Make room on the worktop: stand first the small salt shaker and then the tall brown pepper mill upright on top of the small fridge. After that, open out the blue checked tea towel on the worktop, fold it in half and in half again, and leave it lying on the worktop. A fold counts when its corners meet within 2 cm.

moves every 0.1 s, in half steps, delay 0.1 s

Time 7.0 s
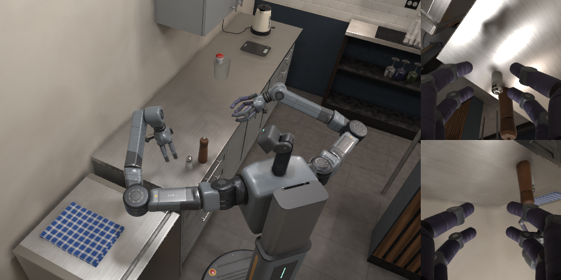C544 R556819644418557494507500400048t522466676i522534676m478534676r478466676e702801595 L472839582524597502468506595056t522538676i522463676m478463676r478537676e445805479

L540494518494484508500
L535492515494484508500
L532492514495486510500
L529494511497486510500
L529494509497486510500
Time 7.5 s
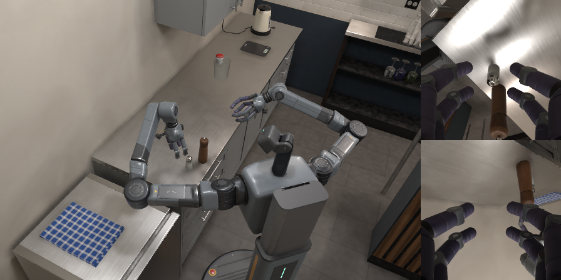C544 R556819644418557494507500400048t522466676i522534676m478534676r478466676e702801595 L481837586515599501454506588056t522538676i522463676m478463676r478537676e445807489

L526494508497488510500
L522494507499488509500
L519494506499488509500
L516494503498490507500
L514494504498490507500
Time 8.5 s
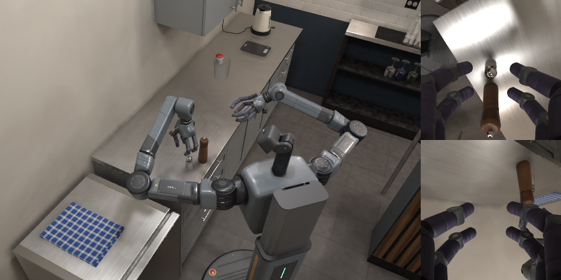C544 R556819644418557494507500400048t522466676i522534676m478534676r478466676e702801595 L490835589501600500438501578056t522538676i522463676m478463676r478537676e445808500

Le503354453
L499502498502496499500
L494502494
hold
L490500495501494497500
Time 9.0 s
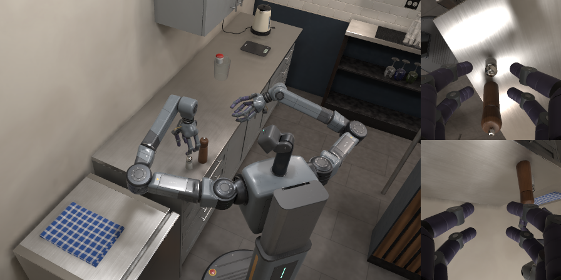C544 R556819644418557494507500400048t522466676i522534676m478534676r478466676e701802595 L491835589500600500438500578056t522538676i522463676m478463676r478537676e446792496

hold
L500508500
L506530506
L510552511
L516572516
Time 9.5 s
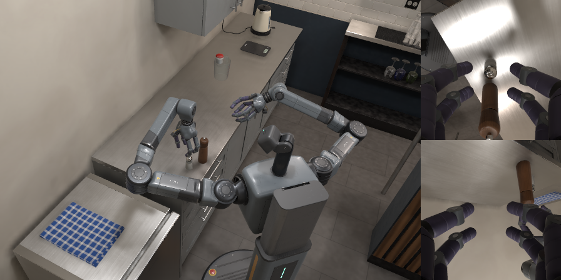C544 R556819644418557494507500400048t522466676i522534676m478534676r478466676e701802595 L491841590500600500436500577056t522538676i522463676m478463676r478537676e446791495

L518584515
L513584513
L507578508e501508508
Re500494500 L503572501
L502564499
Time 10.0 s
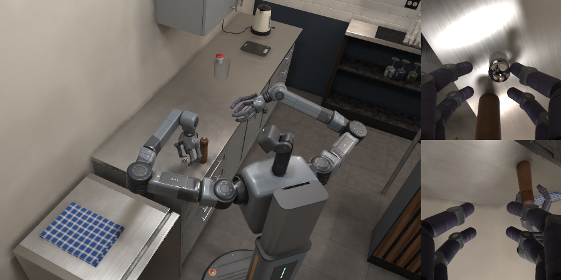C544 R556819644418557494507500400048t522466676i522534676m478534676r478466676e702801595 L494863593500600500436500577056t522538676i522463676m478463676r478537676e446794499

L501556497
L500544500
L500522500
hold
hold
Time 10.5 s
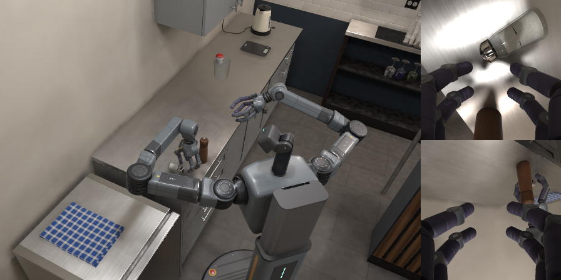C544 R556819644418557494507500400048t522466676i522534676m478534676r478466676e702801594 L494872593500600500436500577056t522538676i522463676m478463676r478537676e445796499

hold
L497472499t500501500i500498500m500498500r500502500
L494444496501502502500t500503500i500497500m500497500r500503500
L494434494499510504500
L493440492497518510500
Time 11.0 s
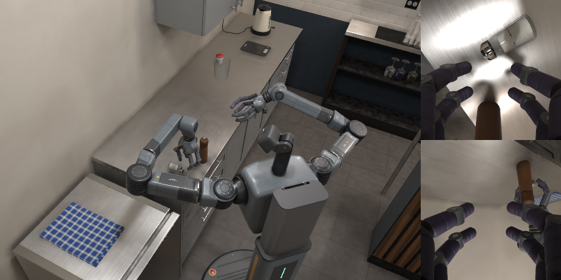C544 R556819644418557494507500400048t522466676i522534676m478534676r478466676e702801595 L493862592499600500439499579061t522540676i522460676m478460676r478540676e445795497

L489464493496526514500
L490490495497532516500
L490504495497534516500
L489504493497534516500
L491502493498534518500
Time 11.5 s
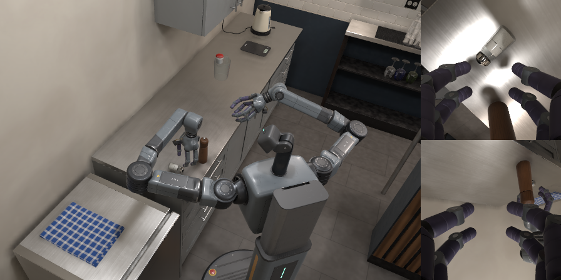C544 R556819644418557494507500400048t522466676i522534676m478534676r478466676e702801594 L490858590485599500465494594062t522541676i522460676m478460676r478540676e446793499

L491502493498534518500
L491504493497532516500
L489504493497532516500e501494496
L489504493497534516500e499494490
L489502493498534518500e499496490
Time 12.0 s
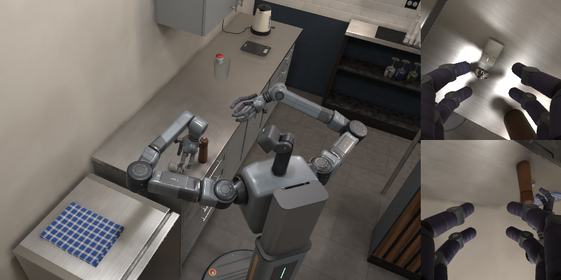C544 R556819644418557494507500400048t522466676i522534676m478534676r478466676e702801595 L486859589470595505498494600062t522541676i522460676m478460676r478540676e446792498

L490502491498532518500
L490504491497532516500
L489504493497534516500
L489502493499532515500
L492502494498526513500
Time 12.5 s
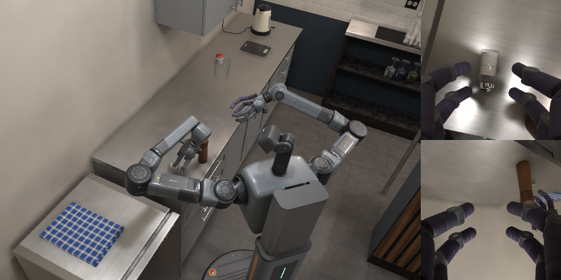C544 R556819644418557494507500400048t522466676i522534676m478534676r478466676e702801595 L483860587459590515530498595062t522541676i522460676m478460676r478540676e445793493

L494502496499520509500
L497500497499510504500
L499500498
hold
hold
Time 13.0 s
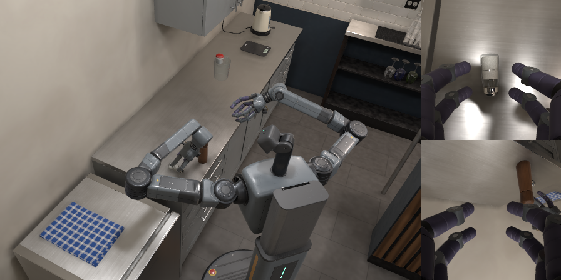C544 R556819644418557494507500400048t522466676i522534676m478534676r478466676e702801595 L482860586457588518539500592062t522541676i522460676m478460676r478540676e445793491

L498516501500496500500
L496534501500494500500
L497546503500494500500
L498552501500494500500
L498544501
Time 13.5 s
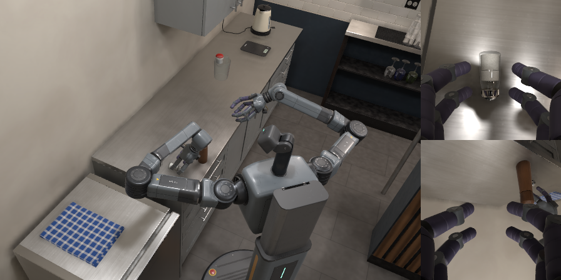C544 R556819644418557494507500400048t522466676i522534676m478534676r478466676e702801594 L481870587456588516534500594062t522541676i522460676m478460676r478540676e445795494

L500532500e500500506
L502516499
hold
Lr500501500
L499512498
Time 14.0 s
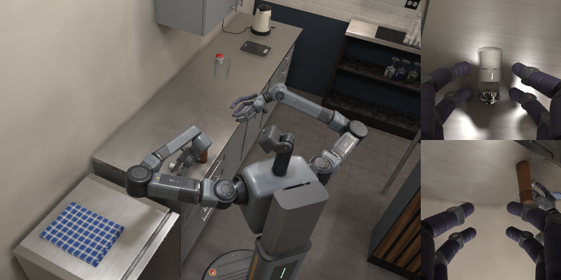C544 R556819644418557494507500400048t522466676i522534676m478534676r478466676e702801594 L481872587456588516534500594062t522541676i522460676m478460676r478540676e445795495

L499510498
L501506497
L501500497t500496500i500505500m500504501r500497501
Lt500495500r500496501
Lt500495500i500505500m500505500r500495500
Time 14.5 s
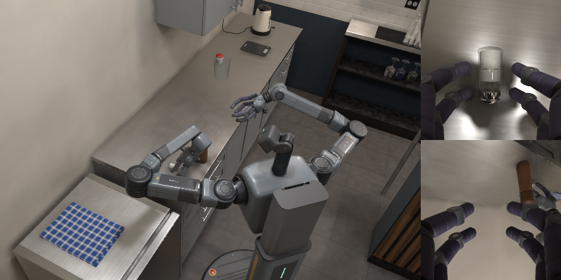C544 R556819644418557494507500400048t522466676i522534676m478534676r478466676e702801594 L481872587456588516534500594055t522538676i522463676m478461676r478539676e445795495

Lt500495500i500506500m500506500r500495500
Lt500495500i500506500m500506500r500494500
Lt500495500i500506500m500506500r500495500
Lt500495500i500506500m500506500r500495500
Lt500495500i500506500m500506500r500495500
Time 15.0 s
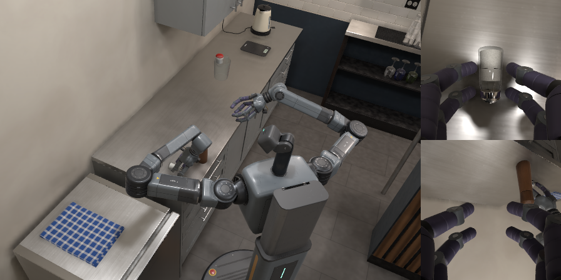C544 R556819644418557494507500400048t522466676i522534676m478534676r478466676e702801594 L481872587456588516534500594040t522530676i522471676m478467676r478533676e445795495

Lt500495500i500506500m500506500r500495500
Lt500495500i500506500m500506500r500495500
Lt500495500i500506500m500506500r500495500
Lt500499500i500501500m500506500r500495500
Lt500501500m500506500r500495500
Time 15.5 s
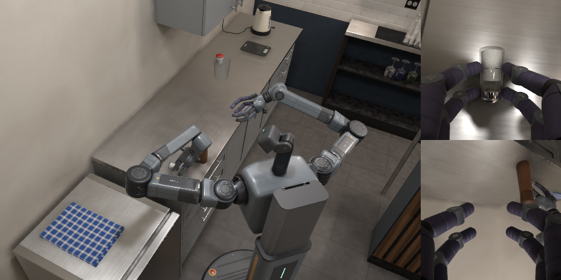C544 R556819644418557494507500400048t522466676i522534676m478534676r478466676e702801594 L481872587456588516534500594028t522524676i522477677m478475676r478526676e445795495

Lm500506500r500499500
Lt500498499i500503499m500502499r500498499
L498502501t500493498i500510497m500509497r500491497
Lt500488496i500517494m500515494r500484494
Lt500486495i500520492m500519492r500480493
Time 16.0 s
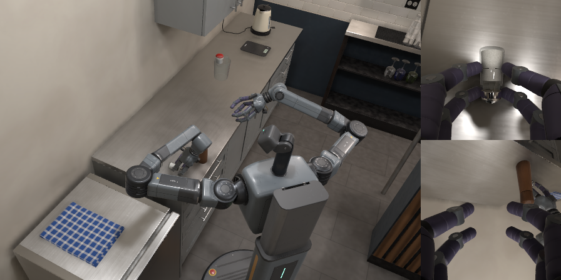C544 R556819644418557494507500400048t522466676i522534676m478534676r478466676e702801594 L481872587456588516534500594026t522523676i522478676m478477676r478525676e445795495

Lm500519493
Lt500490497i500517494m500516495r500484495
Lt500492498i500514496m500513496r500487496
hold
hold
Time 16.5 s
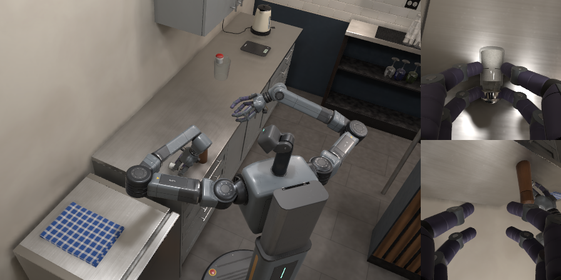C544 R556819644418557494507500400048t522466676i522534676m478534676r478466676e702801594 L481872587455588516534500594026t522523676i522478676m478478676r478524675e445795495

L500474500t500491497i500515495r500486496
L498450501501498497500t500492497i500514495m500513496r500487496
L493444498505492490500i500509497m500514495r500486496
L487454494506488481500t500498499i500504498
L482472491508484474500t500498500i500503499m500515495r500484495
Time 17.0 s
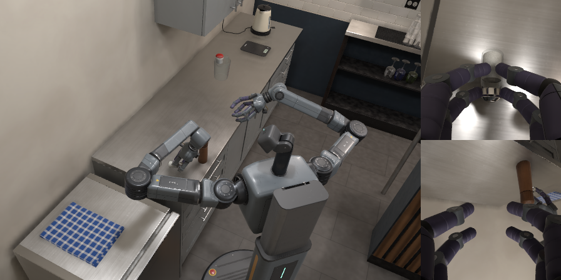C544 R556819644418557494507500400048t522466676i522534676m478534676r478466676e702801595 L480862586461591516529495596005t522515673i522491672m478478676r478524676e445795488

L480488492509482470500t500497499i500505498m500517494r500482494
L480496492509482470500t500497499i500505498m500518493r500481494
L481496494509482471500
L483498493509482471500
L485498494509486476500
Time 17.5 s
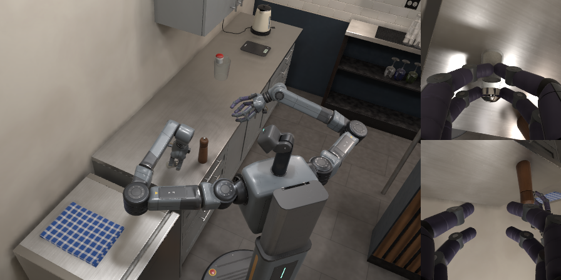C544 R556819644418557494507500400048t522466676i522534676m478534676r478466676e702801594 L476860584485597520509482598000t522512672i522495670m478478676r478524676e446800473

L492498496
hold
L503498501500500500500
hold
hold
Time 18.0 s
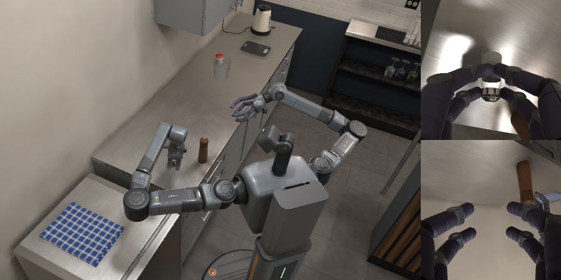C544 R556819644418557494507500400048t522466676i522534676m478534676r478466676e702801594 L475860584490597521505479598000t522512672i522495670m478478676r478524676e447801470

hold
hold
hold
hold
hold
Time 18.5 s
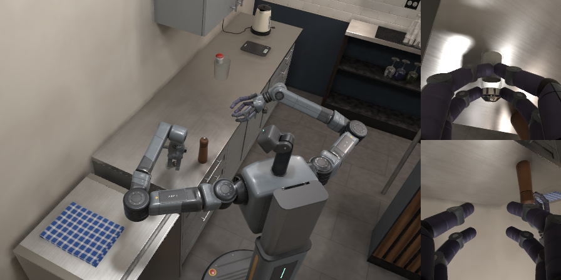C544 R556819644418557494507500400048t522466676i522534676m478534676r478466676e702801595 L475860584490597521505479598000t522512672i522495670m478478676r478524676e447801470

hold
hold
hold
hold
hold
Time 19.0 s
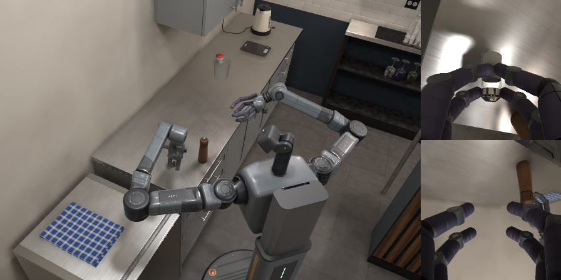C544 R556819644418557494507500400048t522466676i522534676m478534676r478466676e702801595 L475860584490597521505479598000t522512672i522495670m478478676r478524676e447801470

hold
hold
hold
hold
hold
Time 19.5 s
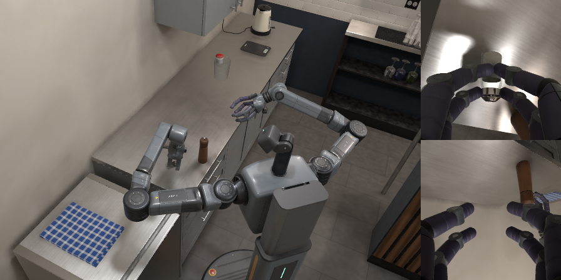C544 R556819644418557494507500400048t522466676i522534676m478534676r478466676e702801595 L475860584490597521505479598000t522512672i522495670m478478676r478524676e447801470

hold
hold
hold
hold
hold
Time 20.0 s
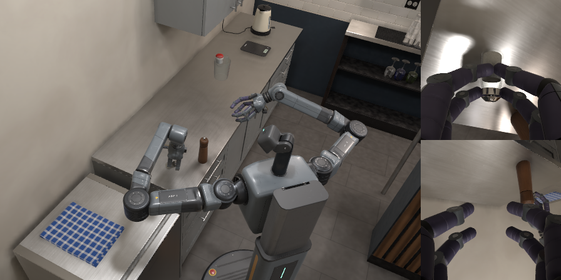C544 R556819644418557494507500400048t522466676i522534676m478534676r478466676e702801595 L475860584490597521505479598000t522512672i522495670m478478676r478524676e447801470

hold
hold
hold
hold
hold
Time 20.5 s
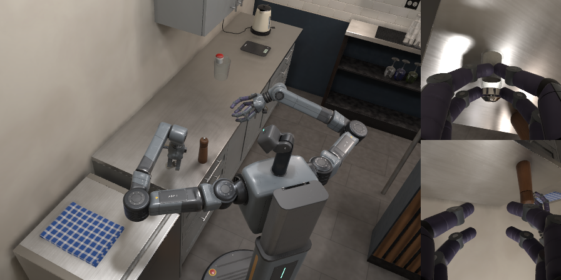C544 R556819644418557494507500400048t522466676i522534676m478534676r478466676e702801595 L475860584490597521505479598000t522512672i522495670m478478676r478524676e447801470

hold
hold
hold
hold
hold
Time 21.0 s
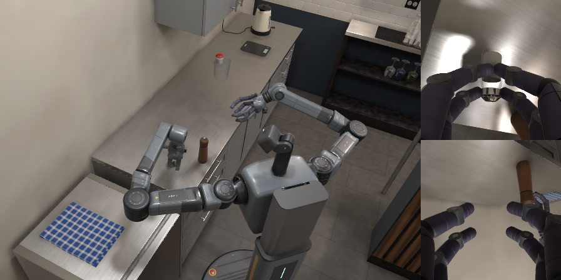C544 R556819644418557494507500400048t522466676i522534676m478534676r478466676e702801595 L475860584490597521505479598000t522512672i522495670m478478676r478524676e447801470

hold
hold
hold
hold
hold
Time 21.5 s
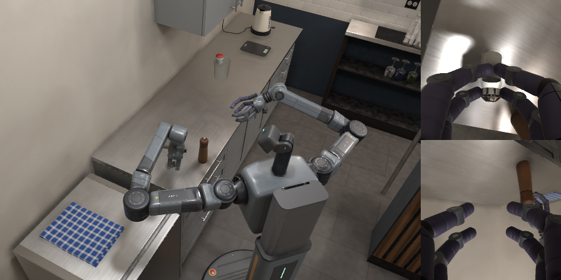C544 R556819644418557494507500400048t522466676i522534676m478534676r478466676e702801595 L475860584490597521505479598000t522512672i522495670m478478676r478524676e447801470

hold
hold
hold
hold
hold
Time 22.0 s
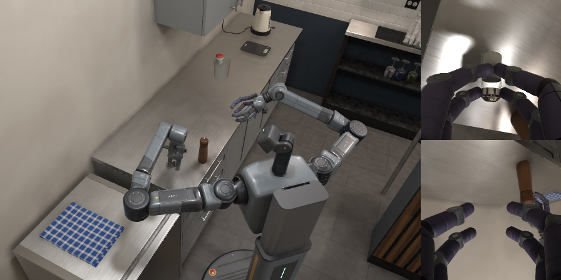C544 R556819644418557494507500400048t522466676i522534676m478534676r478466676e702801595 L475860584490597521505479598000t522512672i522495670m478478676r478524676e447801470

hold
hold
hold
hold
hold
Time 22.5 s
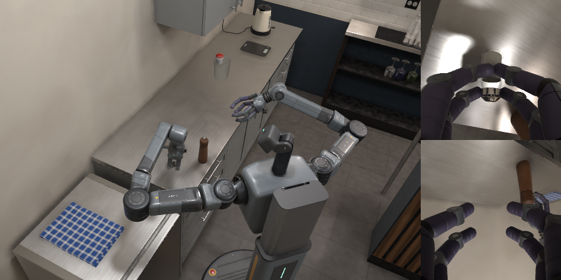C544 R556819644418557494507500400048t522466676i522534676m478534676r478466676e702801595 L475860584490597521505479598000t522512672i522495670m478478676r478524676e447801470

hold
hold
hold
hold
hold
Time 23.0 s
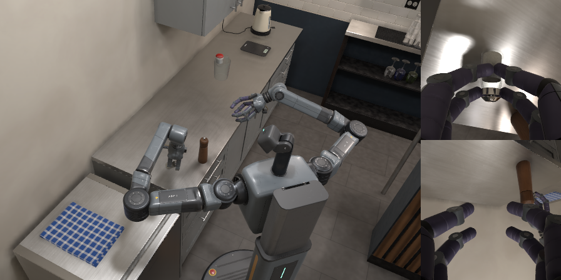C544 R556819644418557494507500400048t522466676i522534676m478534676r478466676e702801595 L475860584490597521505479598000t522512672i522495670m478478676r478524676e447801470

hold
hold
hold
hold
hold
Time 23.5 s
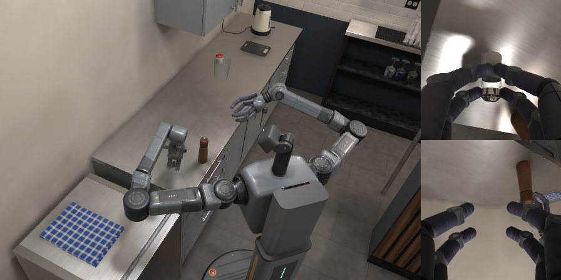C544 R556819644418557494507500400048t522466676i522534676m478534676r478466676e702801595 L475860584490597521505479598000t522512672i522495670m478478676r478524676e447801470

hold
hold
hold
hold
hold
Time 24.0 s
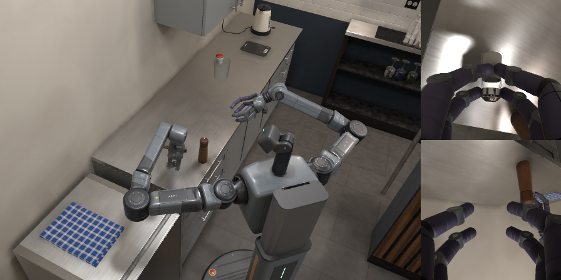C544 R556819644418557494507500400048t522466676i522534676m478534676r478466676e702801595 L475860584490597521505479598000t522512672i522495670m478478676r478524676e447801470

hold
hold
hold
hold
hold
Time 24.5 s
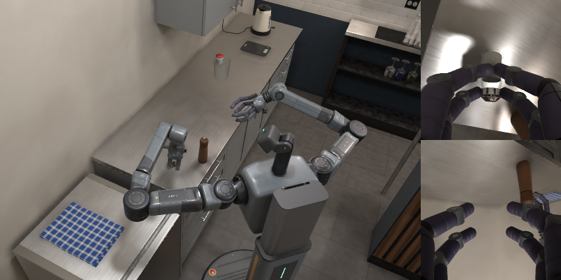C544 R556819644418557494507500400048t522466676i522534676m478534676r478466676e702801595 L475860584490597521505479598000t522512672i522495670m478478676r478524676e447801470

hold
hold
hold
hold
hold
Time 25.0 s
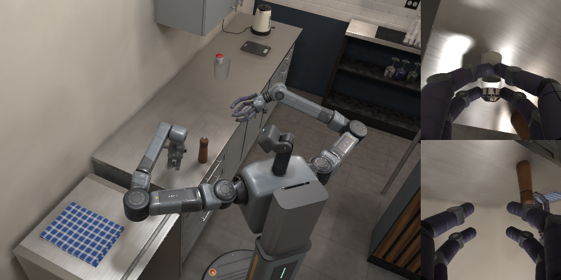C544 R556819644418557494507500400048t522466676i522534676m478534676r478466676e702801595 L475860584490597521505479598000t522512672i522495670m478478676r478524676e447801470

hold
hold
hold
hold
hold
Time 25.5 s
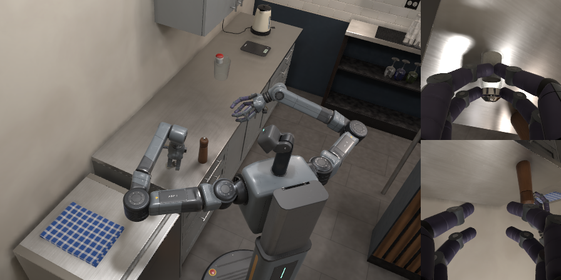C544 R556819644418557494507500400048t522466676i522534676m478534676r478466676e702801595 L475860584490597521505479598000t522512672i522495670m478478676r478524676e447801470

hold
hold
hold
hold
L495498498502496493500
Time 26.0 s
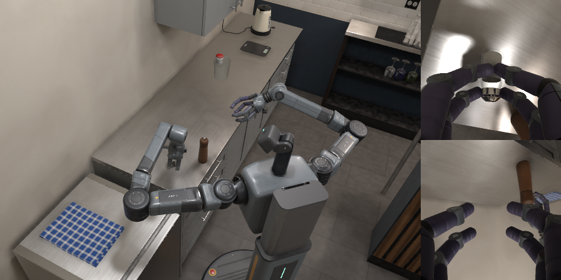C544 R556819644418557494507500400048t522466676i522534676m478534676r478466676e702801595 L475860584490597521505479598000t522512672i522495670m478478676r478524676e447801470

L488498496503490484500
L483498493503486478500
L480498490504484473500
L478498491505482471500
L478498491505480471500
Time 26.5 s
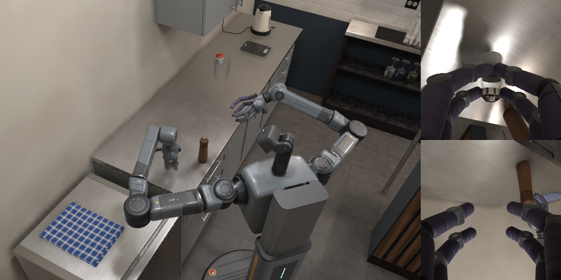C544 R556819644418557494507500400048t522466676i522534676m478534676r478466676e702801594 L471860582507597524487477596000t522512672i522495670m478478676r478524676e449804462

L480498492505482473500
L480498490505482473500
L478498491505482471500
L480498490505482471500
L480498490505482471500
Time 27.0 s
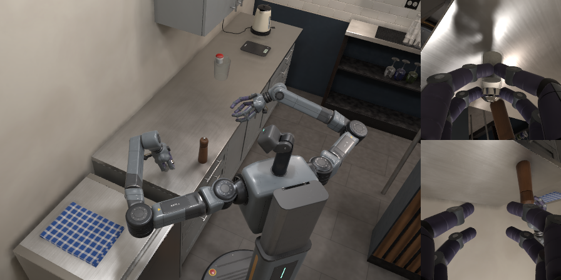C544 R556819644418557494507500400048t522466676i522534676m478534676r478466676e702801594 L466859580528591531464479591000t522512672i522495670m478478676r478524676e452807454

L480498490505482471500
L480498492507482470500e514516474
L480500490505480471500
L480500490505480473500
L480500490505482473500
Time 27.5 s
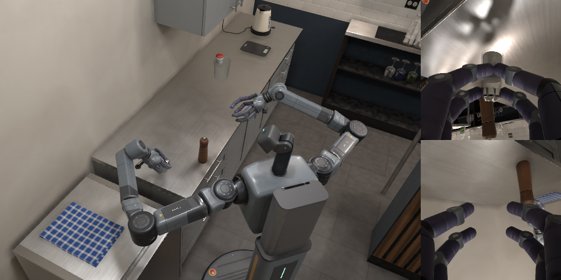C544 R556819644418557494507500400048t522466676i522534676m478534676r478466676e702801594 L461859578545579542444488582000t522512672i522495670m478478676r478524676e456810447

L480500490505482471500
L482500491505484473500
L485500493505486477500
L490498495503490484500
L495498498501494491500
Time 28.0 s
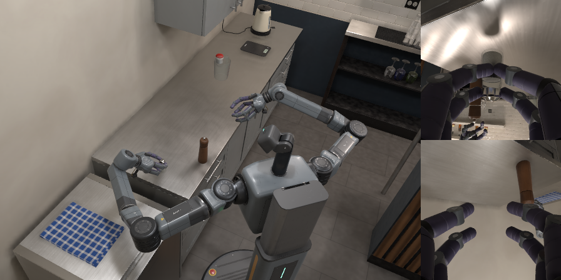C544 R556819644418557494507500400048t522466676i522534676m478534676r478466676e702801594 L457858576555565552432499573000t522512672i522495670m478478676r478524676e459812443

hold
hold
hold
hold
hold
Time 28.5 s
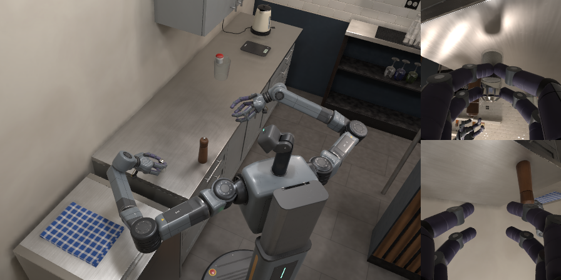C544 R556819644418557494507500400048t522466676i522534676m478534676r478466676e702801594 L456858576555564553431500572000t522512672i522495670m478478676r478524676e459812442

hold
hold
hold
hold
hold
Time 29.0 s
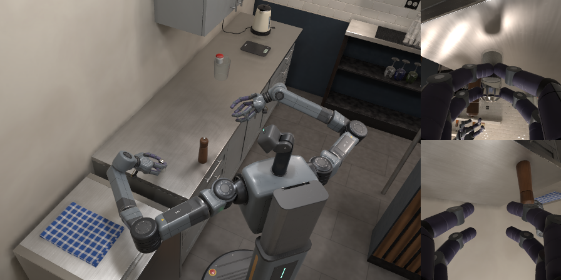C544 R556819644418557494507500400048t522466676i522534676m478534676r478466676e702801594 L456858576555564553431500572000t522512672i522495670m478478676r478524676e459812442

L498500494
L483500476e510508486
L463500455e517516477
L446500434
L435502421
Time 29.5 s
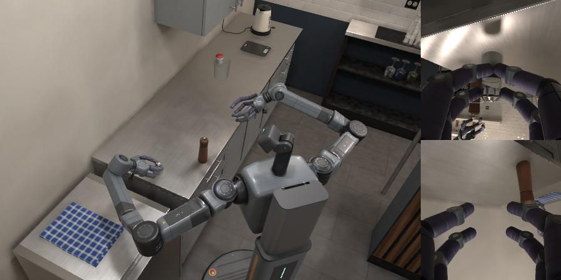C544 R556819644418557494507500400048t522466676i522534676m478534676r478466676e702801595 L449858567555565553431500572000t522512672i522495670m478478676r478524676e462814438

L430502414
L430502414e521508476
L431502416e516512484
L431504416
L431508416499502503500
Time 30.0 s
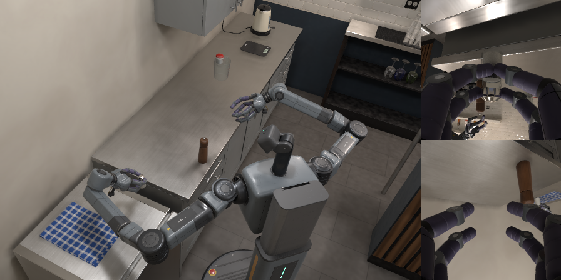C544 R556819644418557494507500400048t522466676i522534676m478534676r478466676e702801594 L430859544555564553431500572000t522512672i522495670m478478676r478524676e467816432

L434516419
L446544436e499504503
L462570456e494508508
L480576477e494506508
L494566494e493504509
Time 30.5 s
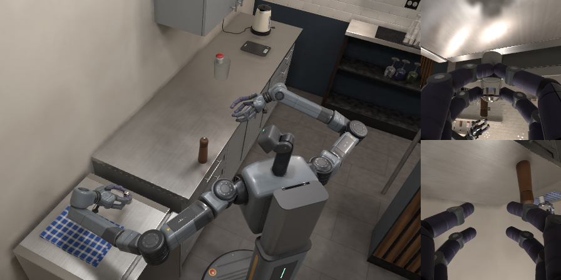C544 R556819644418557494507500400048t522466676i522534676m478534676r478466676e702801594 L417872529555565553431499573000t522512672i522495670m478478676r478524676e467816433

L500544500
L503524501
L502510499
hold
hold
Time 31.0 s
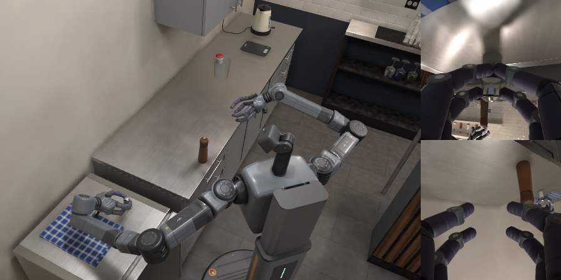C544 R556819644418557494507500400048t522466676i522534676m478534676r478466676e702801594 L417879529555565552431499573000t522512672i522495670m478478676r478524676e466817433

hold
hold
hold
L500500500
L500502500
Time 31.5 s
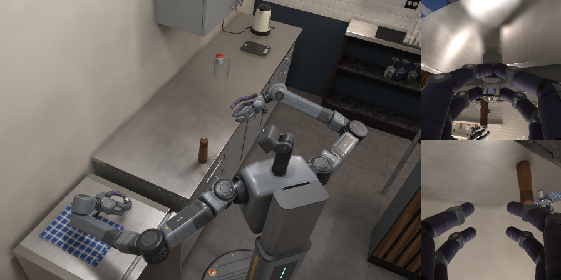C544 R556819644418557494507500400048t522466676i522534676m478534676r478466676e702801594 L417879529555565552431499573000t522512672i522495670m478478676r478524676e466817433

L500504500
hold
hold
hold
hold
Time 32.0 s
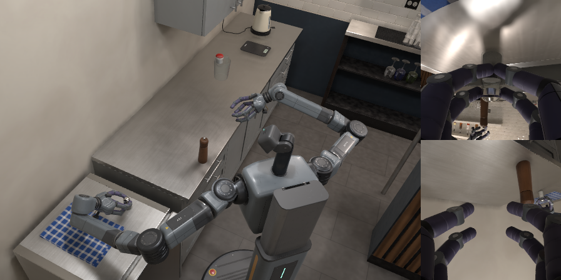C544 R556819644418557494507500400048t522466676i522534676m478534676r478466676e702801594 L417879529555565553431499573000t522512672i522495670m478478675r478524676e466817434

hold
hold
hold
L500500500
Li500501500r500482494
